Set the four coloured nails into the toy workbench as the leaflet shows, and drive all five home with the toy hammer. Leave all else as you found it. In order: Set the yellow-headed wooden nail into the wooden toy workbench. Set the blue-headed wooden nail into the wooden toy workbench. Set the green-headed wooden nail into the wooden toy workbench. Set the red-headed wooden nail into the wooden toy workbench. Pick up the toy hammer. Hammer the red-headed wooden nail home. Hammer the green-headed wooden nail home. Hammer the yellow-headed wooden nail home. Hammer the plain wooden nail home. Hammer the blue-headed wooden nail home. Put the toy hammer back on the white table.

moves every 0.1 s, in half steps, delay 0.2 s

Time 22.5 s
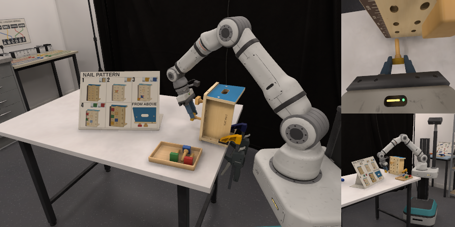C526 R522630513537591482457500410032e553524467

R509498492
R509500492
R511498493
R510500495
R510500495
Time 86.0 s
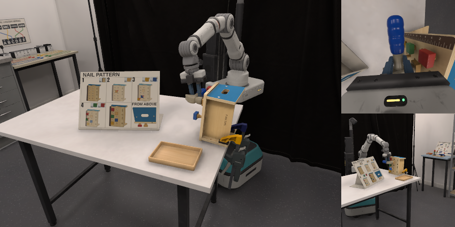C526 R526604507516598492587482455026e568526587

R430548538
R459586522
R482590509
R495566503
R530534485
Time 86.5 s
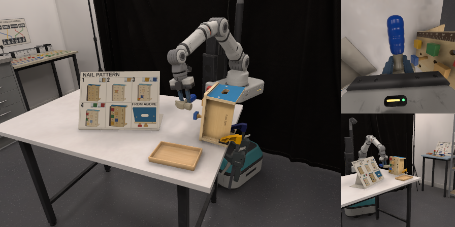C526 R513619514517598492587481455026e560532587

R561516470
R549504474
R515500492
R482496509
R469496517
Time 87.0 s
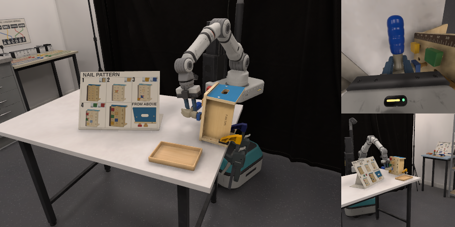C526 R521624510516598492587482455026e563532585

R505498497
R554504472
R554504472
R516498491
R469488517
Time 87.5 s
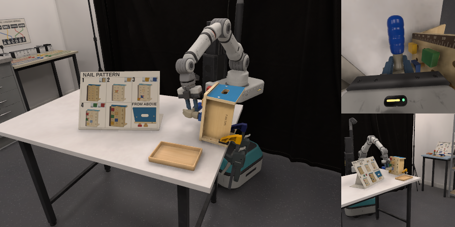C526 R525624508516598492587482455026e565531584

R436472533
R438438534
R461410521
R484412509
R492436506
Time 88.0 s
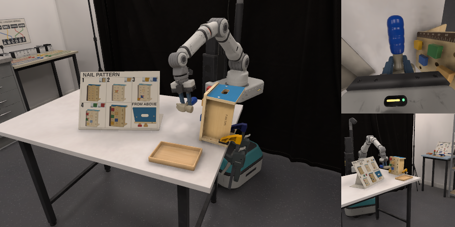C526 R514612513517598491587481455026e561530588

R495466503
hold
hold
hold
R501506523498486506500
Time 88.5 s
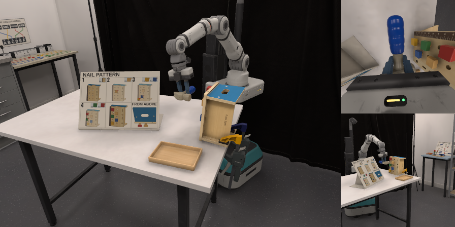C526 R512603514517598492587481455026e561528590

R500512551497468514500
R497516585496448524500
R493522609497432528500
R485524621499424529500
R474524622502422526500
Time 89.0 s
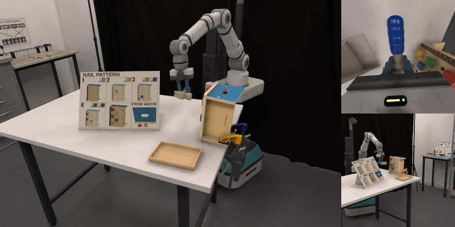C526 R511608534502600492600498497025e568516601

R459524617508422522500
R445522613511422518500
R435520607512424515500
R428518602513426513500
R419516597513424511500
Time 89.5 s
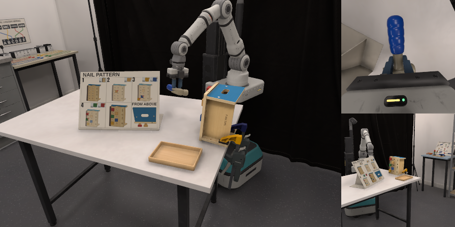C526 R498613562489599494580512559025e569508615

R412516593516422510500
R407514589516422508500
R403514583519422506500
R398512578519420506500
R396512573519420506500
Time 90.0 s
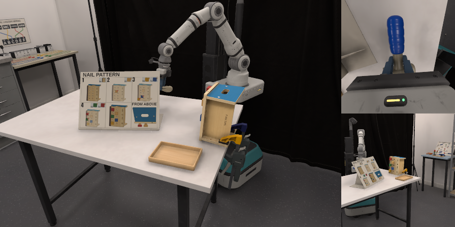C526 R471618588484599499512503599025e557513622

R394510570521418505500
R391510567521418505500
R390514564521418505500
R388516564522420503500
R389522562522420503500
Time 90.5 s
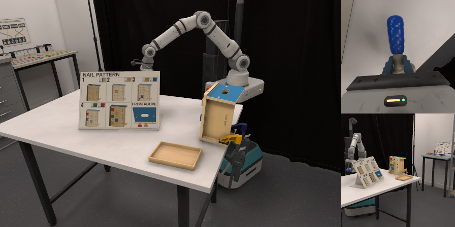C526 R445621605480598502447487584025e539526628

R391530561522422503500
R403548556523428501500
R418564544518440502500
R449564525512464502500
R480550508506486502500
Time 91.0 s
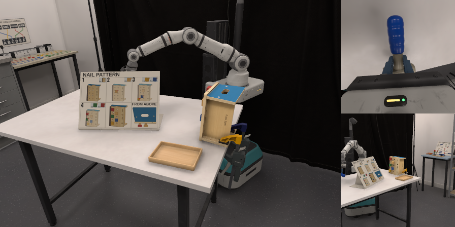C526 R418632620476597506407475528025e521551633

R496532499
R499522497
hold
hold
hold
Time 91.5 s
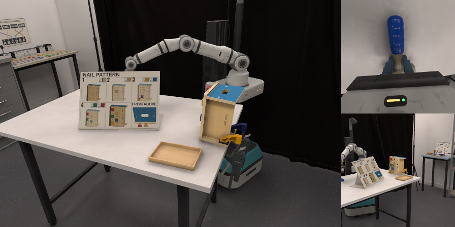C526 R415640621474596506406473522025e519557633

R503504499501500498511
hold
hold
hold
R503488499500500500504
R507470498
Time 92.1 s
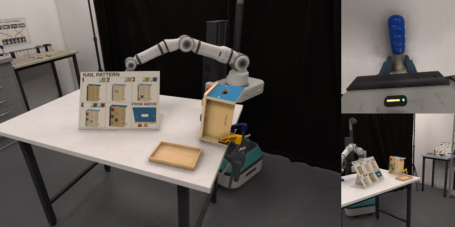C526 R416641621475597506406474522036e519557633

R512440496500500500530
R515412494
R511398497
R506398500
R502418501
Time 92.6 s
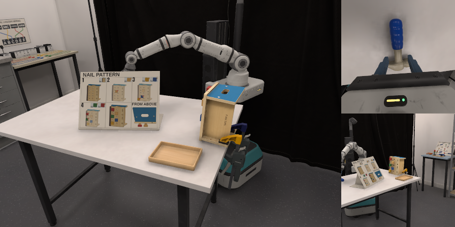C526 R418626620475597506406474522063e523548633

R500444500
R498470499
R500488500
hold
hold
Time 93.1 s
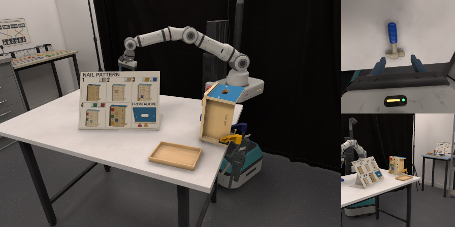C526 R418610620475597506406474522070e525545633

hold
hold
hold
hold
hold
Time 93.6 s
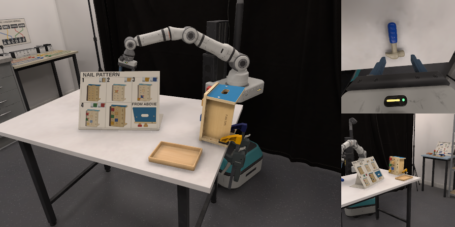C526 R418610620475597506406474522070e525545633

hold
hold
hold
hold
hold
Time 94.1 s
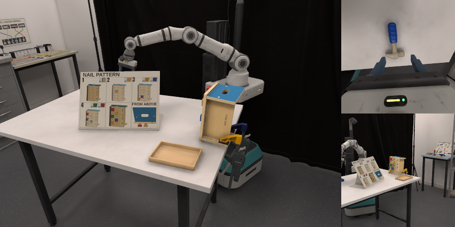C526 R418610620475597506406474522070e525545633

done
